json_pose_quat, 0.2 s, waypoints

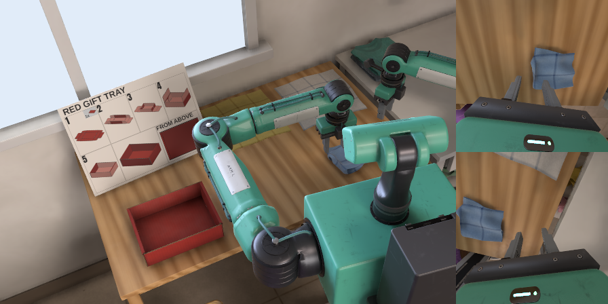R 583 -272 859, 1 3 -100, 59 -81 -2, 42. L 496 -67 851, 3 -2 -100, 4 -100 2, 45. Base. Camera -546 412 2040, 68 -10 -72, -24 -97 -9
{"right": {"position": [0.583, -0.272, 0.859], "rotation": [0.013, -0.951, -0.310, -0.010], "gripper": 0.042}, "left": {"position": [0.496, -0.067, 0.851], "rotation": [0.010, 1.000, 0.019, 0.015], "gripper": 0.045}, "base": [0.000, 0.000, 0.000]}

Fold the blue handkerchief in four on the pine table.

{"right": {"position": [0.573, -0.263, 0.856], "rotation": [0.025, -0.929, -0.368, -0.018], "gripper": 0.045}, "left": {"position": [0.494, -0.069, 0.849], "rotation": [0.020, 0.998, -0.051, 0.023]}}
